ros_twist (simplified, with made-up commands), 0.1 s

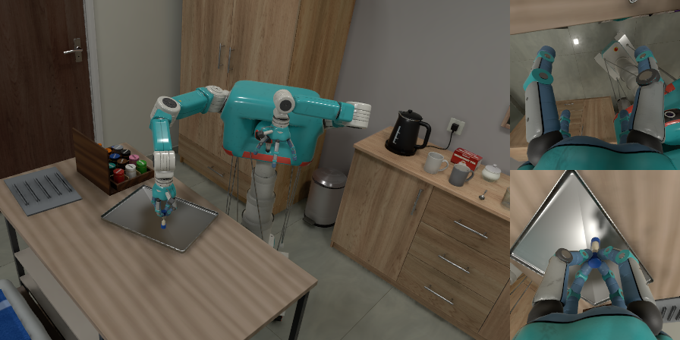R 604 -335 111, -1 0 -100, -24 -97 0, 14, tips 0 -14 122, 14 0 123, 0 13 122, -14 0 123. L 418 31 308, 0 0 -100, 0 -100 0, 126, tips 0 73 123, 73 0 123, 0 -73 123, -73 0 123. Base. Camera 1819 7 1071, -86 -3 -51, -10 99 12

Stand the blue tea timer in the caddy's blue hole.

right_twist: {linear: {x: -0.014, y: -0.015, z: 0.182}, angular: {x: 0.00, y: 0.00, z: 0.00}}
right_gripper: {position: 0.000}
right_thumb: {thumb_x: 0.000, thumb_y: 0.000, thumb_z: 0.000}
right_index: {index_x: 0.000, index_y: 0.000, index_z: 0.000}
right_middle: {middle_x: 0.000, middle_y: 0.000, middle_z: 0.000}
right_ring: {ring_x: 0.000, ring_y: 0.000, ring_z: 0.000}
left_twist: {linear: {x: 0.000, y: 0.000, z: 0.000}, angular: {x: 0.00, y: 0.00, z: 0.00}}
left_gripper: {position: 0.126}
left_thumb: {thumb_x: 0.000, thumb_y: 0.000, thumb_z: 0.000}
left_index: {index_x: 0.000, index_y: 0.000, index_z: 0.000}
left_middle: {middle_x: 0.000, middle_y: 0.000, middle_z: 0.000}
left_ring: {ring_x: 0.000, ring_y: 0.000, ring_z: 0.000}
cmd_vel: {linear: {x: 0.000, y: 0.000}, angular: {z: 0.00}}
